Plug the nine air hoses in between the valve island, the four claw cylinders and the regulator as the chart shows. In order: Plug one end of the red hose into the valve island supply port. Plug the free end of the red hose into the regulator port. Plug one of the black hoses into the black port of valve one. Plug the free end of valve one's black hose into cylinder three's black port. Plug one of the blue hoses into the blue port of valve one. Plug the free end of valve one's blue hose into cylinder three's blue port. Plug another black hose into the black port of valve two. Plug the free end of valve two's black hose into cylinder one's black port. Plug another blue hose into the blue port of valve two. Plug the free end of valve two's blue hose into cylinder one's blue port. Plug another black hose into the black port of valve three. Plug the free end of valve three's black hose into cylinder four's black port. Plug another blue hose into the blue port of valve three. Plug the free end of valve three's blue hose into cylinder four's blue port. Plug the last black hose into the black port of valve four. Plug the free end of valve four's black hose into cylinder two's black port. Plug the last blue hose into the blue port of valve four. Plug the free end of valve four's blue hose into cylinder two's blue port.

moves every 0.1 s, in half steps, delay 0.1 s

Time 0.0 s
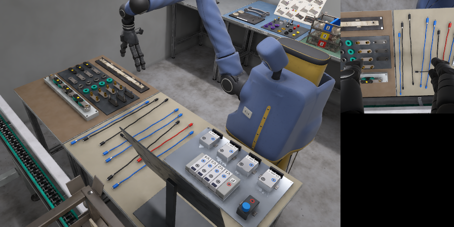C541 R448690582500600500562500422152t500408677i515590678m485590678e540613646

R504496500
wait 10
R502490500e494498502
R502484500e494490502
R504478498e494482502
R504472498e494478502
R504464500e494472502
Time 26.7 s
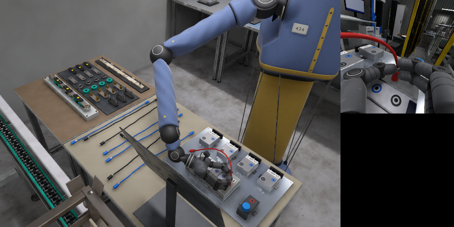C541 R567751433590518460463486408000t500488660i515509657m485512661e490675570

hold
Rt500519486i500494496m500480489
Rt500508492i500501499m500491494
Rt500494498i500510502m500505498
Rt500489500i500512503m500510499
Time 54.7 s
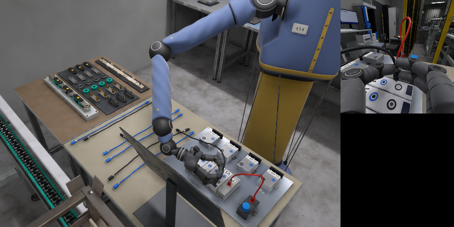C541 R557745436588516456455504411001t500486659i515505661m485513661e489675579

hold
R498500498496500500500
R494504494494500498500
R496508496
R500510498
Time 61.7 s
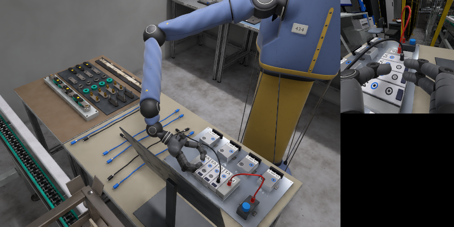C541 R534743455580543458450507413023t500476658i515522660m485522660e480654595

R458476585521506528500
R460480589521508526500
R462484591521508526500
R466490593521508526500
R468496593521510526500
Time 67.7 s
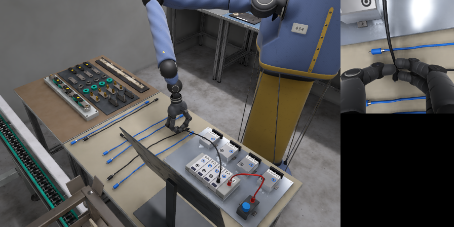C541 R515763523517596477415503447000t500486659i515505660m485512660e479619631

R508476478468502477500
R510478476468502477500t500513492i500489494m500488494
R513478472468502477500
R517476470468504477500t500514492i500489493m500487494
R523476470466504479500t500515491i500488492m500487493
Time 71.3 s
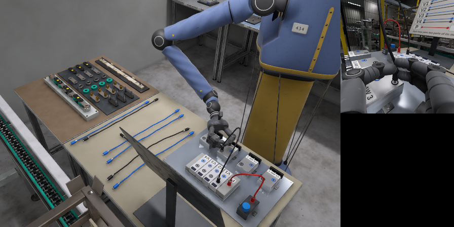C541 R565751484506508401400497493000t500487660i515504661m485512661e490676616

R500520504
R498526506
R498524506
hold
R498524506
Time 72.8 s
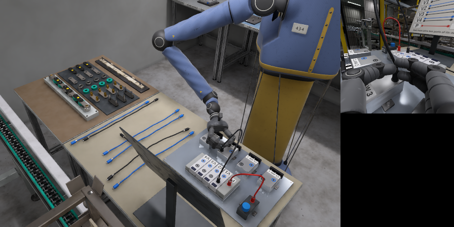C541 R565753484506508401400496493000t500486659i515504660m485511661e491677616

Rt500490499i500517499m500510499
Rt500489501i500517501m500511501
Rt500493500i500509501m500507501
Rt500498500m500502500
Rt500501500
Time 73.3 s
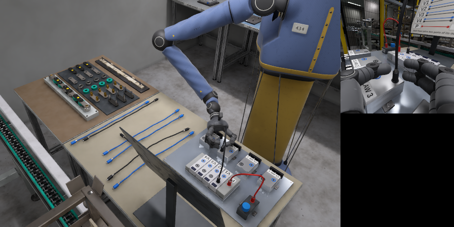C541 R565752484506508401400497493024t500476659i515522660m485522660e491676616

Ri500499500
hold
R502496516e494488502
R499494542
R491488552502494504500
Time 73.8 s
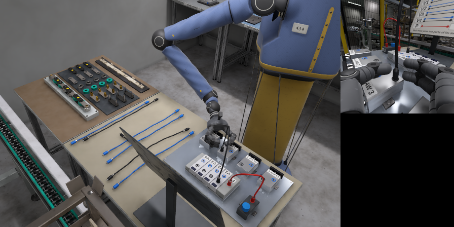C541 R565752487506508401400497493022t500477659i515522660m485522660e490676616

R479484546508482506500
R461478525512472508500
R444476507516470510500
R430472493518468514500
R422470484520468516500
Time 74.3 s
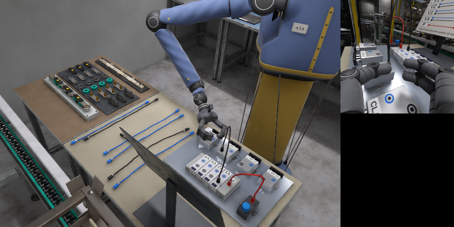C541 R553747494527521406405490470022t500477659i515521660m485522660e481645625

R416472480520470516500
R414472478520472516500
R412474476520472518500
R412476476522472520500
R411478474522474522500
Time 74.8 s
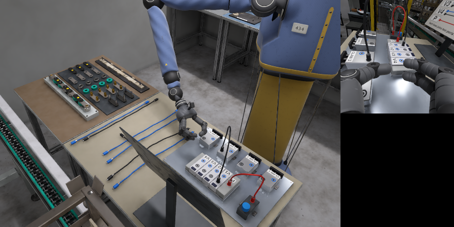C541 R532742489543540419417483447022t500477659i515521660m485522660e479626630

R413480474520474524500
R417482474518474524500
R419484472518476524500
R421488472517476526500
R421490472515476526500
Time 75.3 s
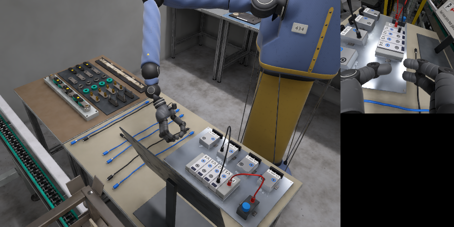C541 R509739483549562438436478427022t500477659i515521660m485522660e479622629

R425490472515476526500
R427492473515476526500
R429494471515476528500e492530424
R433496471513476528500
R435498469513476528500
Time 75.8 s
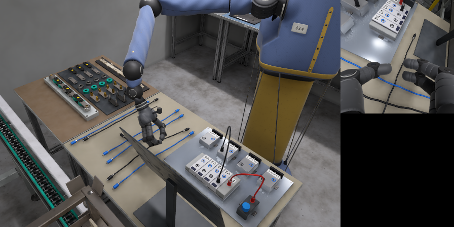C541 R487739476544579458459475412022t500477659i515521660m485522660e476629615

R437502469513476530500
R437500467511476530500
R439502467511476528500
R443506467509474528500
R445508463509474530500
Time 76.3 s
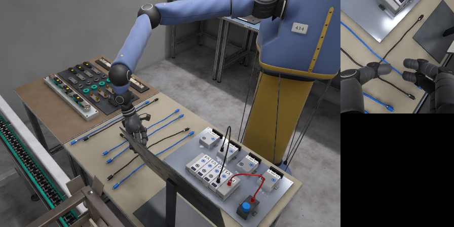C541 R467741468529593476490478403022t500477659i515521660m485522660e476635590

R445508459509474530500
R449508457507474528500e510502408
R451510455505472528500
R451510451505470528500
R453514447505470526500
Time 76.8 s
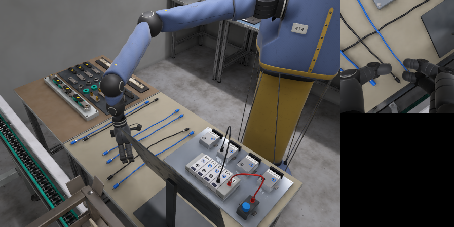C541 R453744458512598486517484403022t500477659i515521660m485522660e478635572

R455516443506470524500
R457518439506470522500
R457518435506468518500
R461518441506470514500
R467514453506478512500
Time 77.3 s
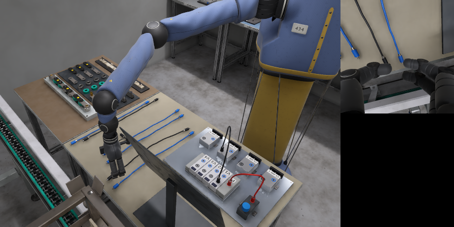C541 R438750440499600493548495413022t500477659i515521660m485522660e487637541

R477506472504486510500
R492500488
hold
hold
hold
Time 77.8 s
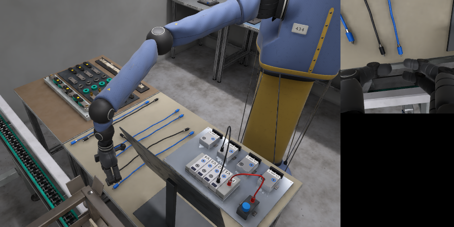C541 R434752437495600495554498416022t500477659i515521660m485522660e490637534

hold
R516514506500496500500
R528532515500492500500
R534546521500490502500
R536550521498490500500e498524516
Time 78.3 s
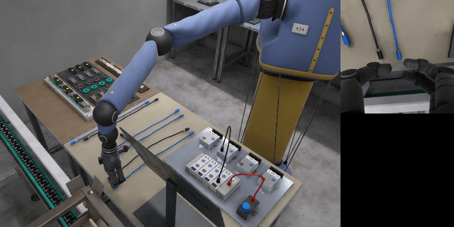C541 R439758439494600495558499418022t500477659i515521660m485522660e489640537

R530550517498492500500
R520544508498494500500
R512536504
R504526504
R502512502
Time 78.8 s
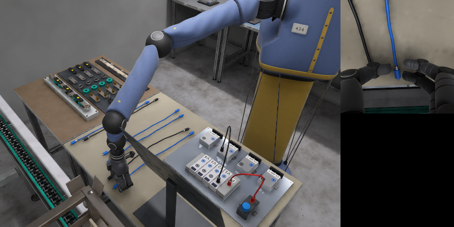C541 R443771441495600494561498421022t500477659i515521660m485522660e489645539

hold
hold
hold
hold
Rt500505500i500495500m500495500
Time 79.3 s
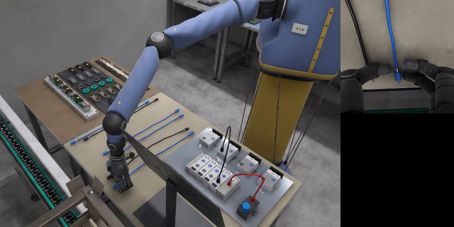C541 R443771441495600494561498421022t500477659i515521660m485522660e489646539

hold
Ri500495500m500495500
Rt500503500i500495500m500495500
Rt500503500i500495500m500495500
Rt500504500i500495500m500499500
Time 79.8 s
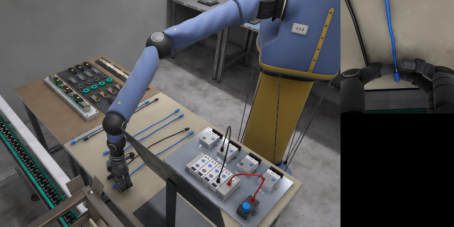C541 R443771441495600494561498421009t500483659i515514660m485515660e489646539

Rt500498499i500495500m500501500
Ri500495500
Rt500500499i500499500m500499500
Rt500509496i500496497m500493497
Rt500517491i500491493m500487493
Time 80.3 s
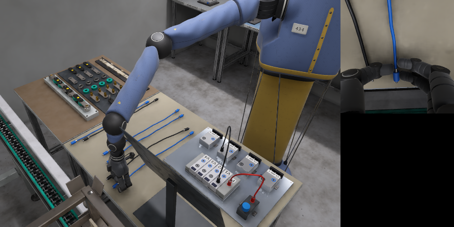C541 R443771441495600494561498421005t500484658i515509659m485514660e489646539

Rt500499501i500496501m500501500
Rt500501500i500498500m500498500
Rt500509495i500492496m500491496
Rt500518489i500487491m500485492
Rt500515491i500488492m500487493
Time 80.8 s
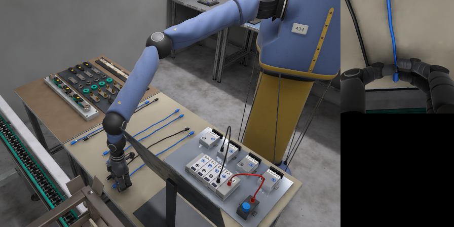C541 R443771441495600494561498421000t500487657i515507659m485513659e489646539

Rt500513493i500490494m500488495
Rt500513492i500489493m500487494
Rt500514492
Ri500488493m500486493
Rt500515491
R504478502i500487492
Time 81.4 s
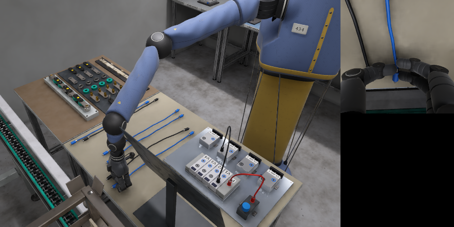C541 R443771441495600494561498421000t500487658i515507660m485513660e489646539

R504450502t500516490m500485492
R502432502500506498500i500486492
R502428504500512494500t500518489i500485491m500483491
R506438504498520490500t500519488i500484490
R508452506496530488500t500519487m500482490
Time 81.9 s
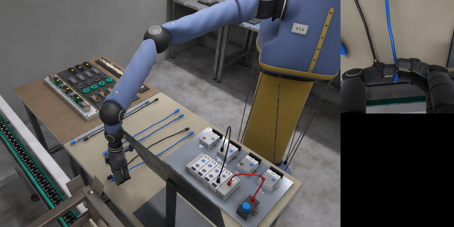C541 R443756441498600493554495416000t500488658i515507660m485513660e486639544

R510462512494534486500
R514464514494532486500
R516464516494532486500
R520464518492532484500
R522466520492532484500e487494540
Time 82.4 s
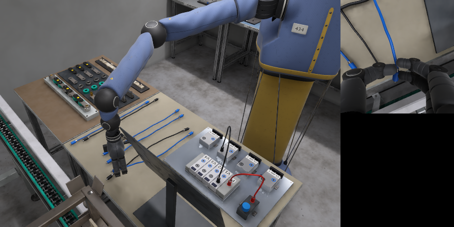C541 R447747444508599486524484404000t500488658i515507660m485513660e482638555

R524466522490532484500e485496550
R528466523490532484500
R529468527488532484500
R534468525488532484500
R535468529486530484500
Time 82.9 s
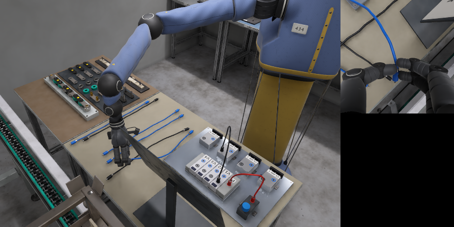C541 R454738450515595473490474404000t500488658i515507660m485513660e477637575

R541470527484530482500
R543472529484530482500
R547474531484528482500
R553474531482526482500
R559476531480526480500
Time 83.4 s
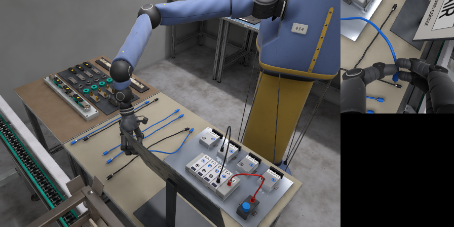C541 R466731457519587455460466415000t500488658i515507660m485513660e476634600

R565478531480526480500
R571482529480524478500
R579484528478522478500
R587490526476518476500
R594496524477516474500
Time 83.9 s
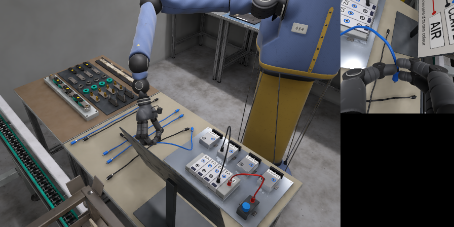C541 R487727464523573436435463434000t500488658i515506660m485513660e477625622

R600502518477514472500
R604506510477510470500
R606514504479506470500
R606520496479504472500
R604526490481502472500
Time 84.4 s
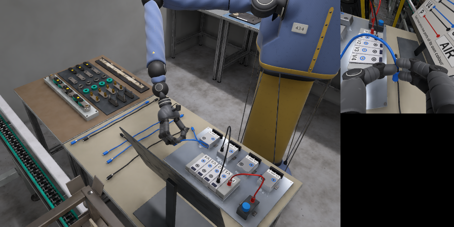C541 R512729465532555423421470446000t500488658i515506660m485513660e478624627

R602528482483500472500
R601532476483500472500e501570458
R599532468483500474500
R595532460484500476500
R595536458484502476500
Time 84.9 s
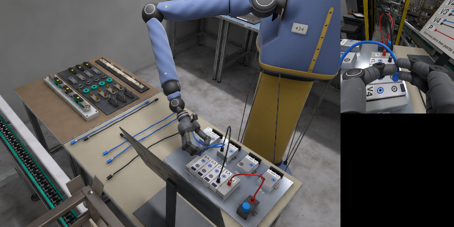C541 R541738457544530415415485450000t500488658i515506660m485513661e479645615

R587530454484504478500
R581526452484504480500
R567520455486504484500e527584453
R551512463488504488500
R528504477
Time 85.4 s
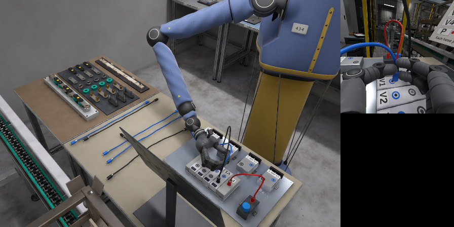C541 R561744444545511411411494454000t500488658i515506660m485513661e486669602

R514500492498502498500
hold
hold
hold
hold
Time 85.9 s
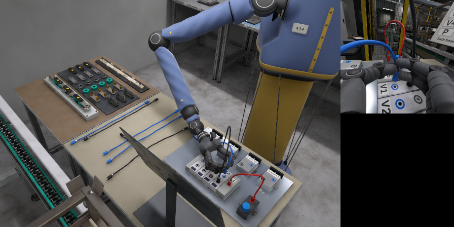C541 R562744443545510411411494455000t500488658i515506660m485513661e487671601

R502506500498500502500
R502512498498498504500
R502514500
R502512500
R504514502
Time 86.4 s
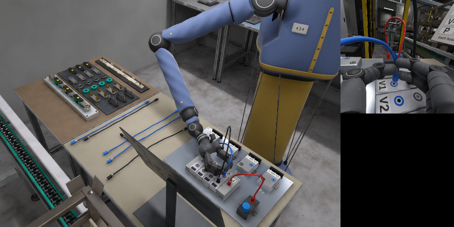C541 R562748443545510411411492454000t500488658i515506660m485513661e487673600

R502514502
R500518504
R498522506
R496526508
R496526508
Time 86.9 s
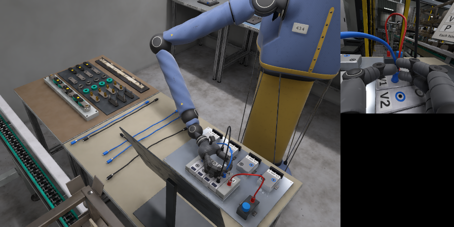C541 R562750443545509411412492454000t500488658i515506660m485512661e488675600

hold
hold
R500508502
R502494500
R502492500
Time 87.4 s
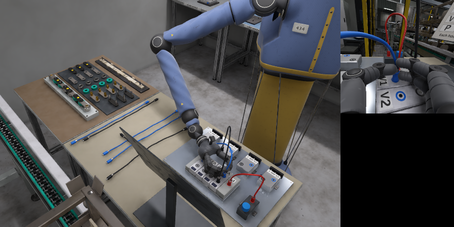C541 R562750443545510411411493454000t500488658i515506660m485512661e488675600

hold
R502492502
hold
Rt500519487i500484489
Rt500513491i500491493m500488493
Rt500500497i500505497m500500497
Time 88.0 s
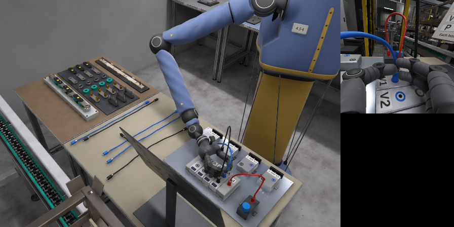C541 R562750443545510411411493454000t500488658i515506661m485512661e488675600

Rt500490500i500514499m500508499
Rt500489501i500515500m500510500
Rt500489502i500512501m500510501
Rt500496501i500505501m500504501
Ri500501500
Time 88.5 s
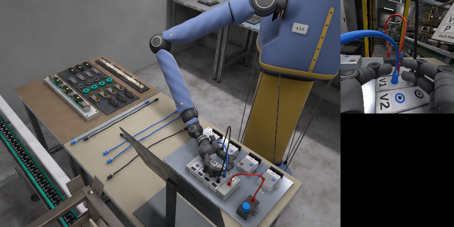C541 R562749443545509411411492454024t500476659i515522660m485522660e488675600

Rt500501500i500499500
hold
R500496506
R489494528e492480514
R477492550502500502500
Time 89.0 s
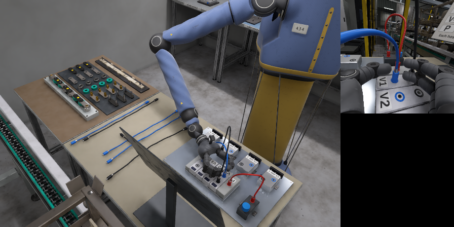C541 R561749445545510411411493454023t500477659i515522660m485522660e487673602

R471488549508492506500
R469486539518484510500
R459482531526480515500
R451478533530478517500
R449476537530480517500
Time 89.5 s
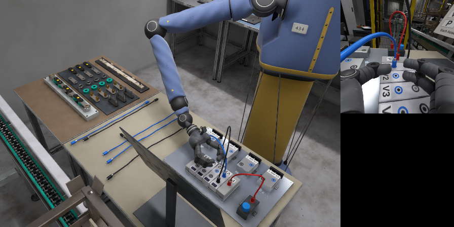C541 R550747456554530421419493442023t500477659i515522660m485522660e480653609

R447476541532482517500
R447478547534484519500
R447478551534486519500
R451478555534486519500
R453482559534488519500
